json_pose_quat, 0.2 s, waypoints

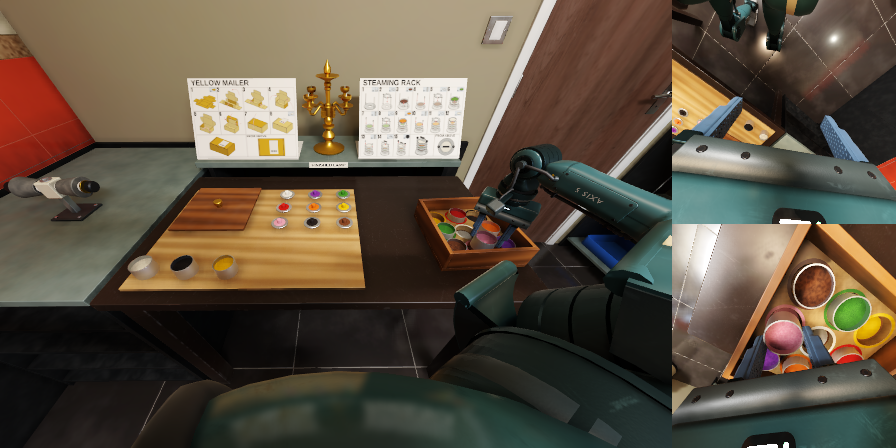R 262 -586 74, 0 0 -100, 95 32 0, 51. L 263 235 419, 0 0 -100, 0 100 0, 110. Base. Head -30 42. Camera 102 -42 486, 64 -37 -67, -50 -87 0
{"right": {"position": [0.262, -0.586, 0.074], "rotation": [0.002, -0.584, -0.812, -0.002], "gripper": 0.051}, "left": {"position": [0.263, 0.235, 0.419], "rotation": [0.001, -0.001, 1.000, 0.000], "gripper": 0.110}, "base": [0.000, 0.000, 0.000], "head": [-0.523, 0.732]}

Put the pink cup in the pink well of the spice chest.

{"right": {"position": [0.264, -0.585, 0.071], "gripper": 0.041}, "head": [-0.520, 0.732]}
